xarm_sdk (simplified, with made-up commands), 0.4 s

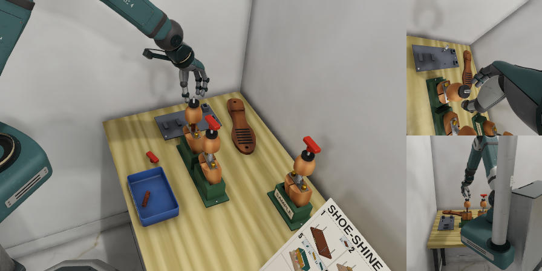R 558 -244 1047, -18 -17 -97, 98 -13 -16, 48, tips 15 15 124, 21 78 125, 4 78 125. Base. Camera -188 -633 1687, 65 31 -69, 46 -89 4
arm.set_servo_cartesian([558.5, -243.6, 1046.8, -170.5, 11.0, 84.1])
arm.set_gripper_position(423)
arm.move_thumb(14.8, 15.3, 124.1)
arm.move_index(21.1, 78.0, 125.3)
arm.move_middle(3.8, 78.1, 125.2)
base.move(0.0, 0.0, 0.0)

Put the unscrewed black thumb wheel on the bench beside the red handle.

arm.set_servo_cartesian([557.2, -243.4, 1025.3, -179.8, -5.2, 54.7])
arm.set_gripper_position(422)
arm.move_thumb(15.0, 15.2, 124.1)
arm.move_index(20.8, 78.1, 125.3)
arm.move_middle(4.3, 78.2, 125.3)
base.move(-0.1, 0.0, 0.0)
